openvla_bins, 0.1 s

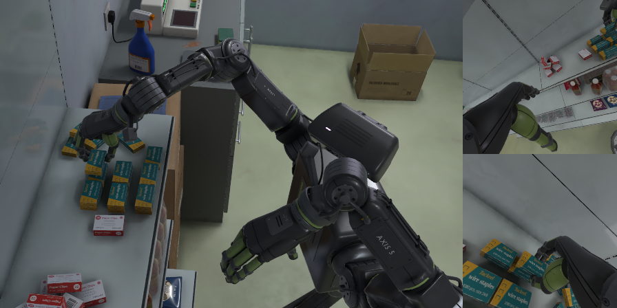R -316 4 1353, -17 69 70, -98 -15 -9, 33, tips 15 22 124, 24 70 125, 6 69 125, -9 40 58, -21 40 53. L 50 180 992, -8 69 72, 97 -11 21, 96, tips 15 12 123, 21 -106 124, 4 -106 125, -13 -107 122, -28 -104 102. Base. Camera 2302, 8 -69 -72

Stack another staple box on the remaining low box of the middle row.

127 128 128 128 128 128 47 128 128 128 128 128 128 128 128 128 127 129 127 128 129 127 127 128 128 128 128 128 255 128 128 128 128 128 128 128 128 128 128 128 128 128 128 128 128 128 128
